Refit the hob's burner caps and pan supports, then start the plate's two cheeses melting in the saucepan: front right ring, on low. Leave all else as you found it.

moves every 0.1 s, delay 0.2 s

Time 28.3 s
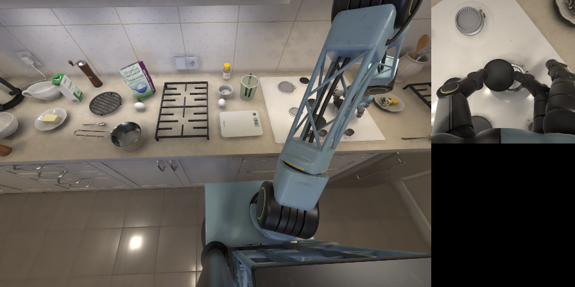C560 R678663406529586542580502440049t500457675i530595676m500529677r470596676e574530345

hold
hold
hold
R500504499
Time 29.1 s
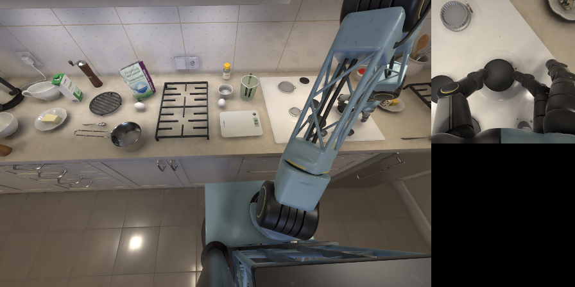C560 R683666401529586542580502439049t500457675i530595676m500529677r470595677e579531345

R499505500
R499503500501500500500
hold
hold
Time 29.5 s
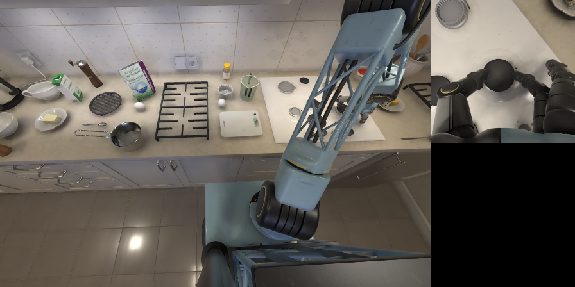C560 R683668401530586542579502439049t500457675i530595676m500529677r470595677e580532345

hold
Rt500523495i500503499m500466486r500503498
Rt500509499i500514493m500488496r500514492
Rt500492501i500524486m500515501r500524485
Rt500486501i500521486m500525501r500521487
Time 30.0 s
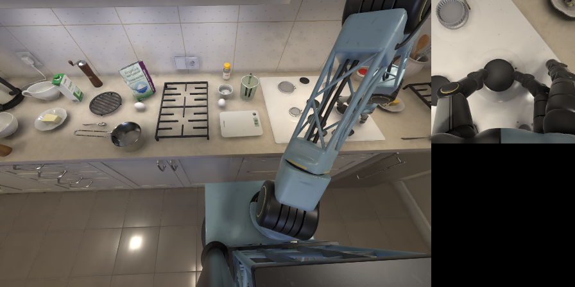C560 R683668401530586542580502439049t500457675i530595676m500529677r470595676e580532345

Rt500484501i500517487m500529501r500515490
R500502501t500485500m500517500r500509493
Rt500493500i500509492m500505500r500506495
Rt500499500i500504496
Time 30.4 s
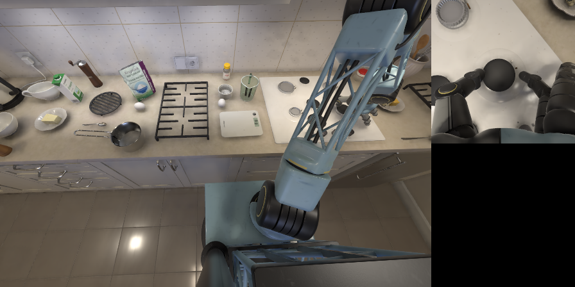C560 R683669401529586543580503439085t500445676i530619662m500553678r470620661e580532345

R500497500t500502500
R500491499i500502498
R499483500t500502500i500503497
R497478500500498500500i500503497
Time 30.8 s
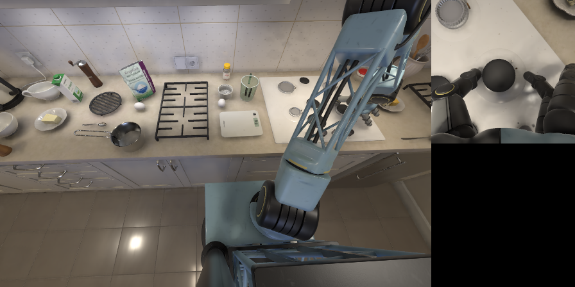C560 R683668401529586542580503440090t500441676i530622659m500555678r470624657e580532345

R495480502500496500500i500504496
R493489503500493499500
R490498504500490499500i500503497
R489501504500489500500i500503497e508495490
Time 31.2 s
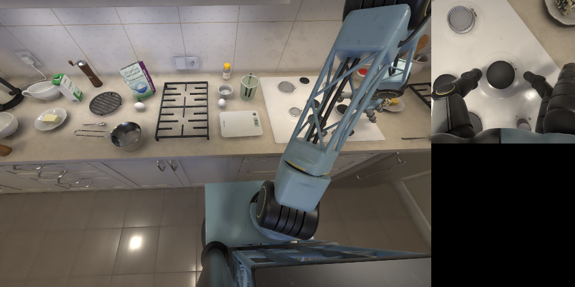C560 R682660401528585544582503443089t500443676i530621660m500555678r470624657e577528341

R490500503500490500500e518490478
R491501503499491500500i500503497e526487470
R492501502500492500500e529488467
R492499503500492499500e527490469
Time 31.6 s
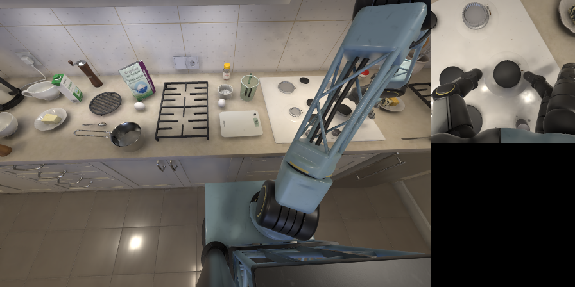C560 R678660403523585547589502454089t500443676i530620661m500555678r470624657e581525337

R492499503500493499500i500503497e522493474
R493499503500493500500e519496479
R493501503500493500500i500503497e518498482
R493500503501493500500i500503497e517499483
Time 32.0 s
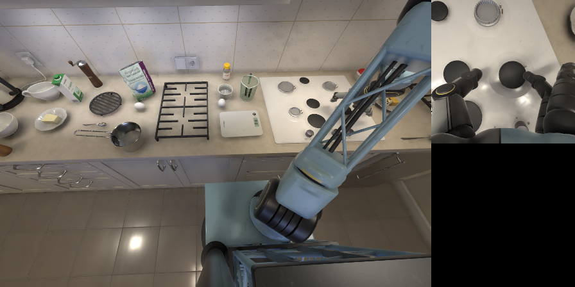C560 R674661404519585548593500464089t500443676i530619662m500555678r470624657e591521325

R492500503501492500500i500503497e517499483
R490500504500489500500e521500480
R488501506500487499500i500505496e524501478
R486501506500486499500e524503478
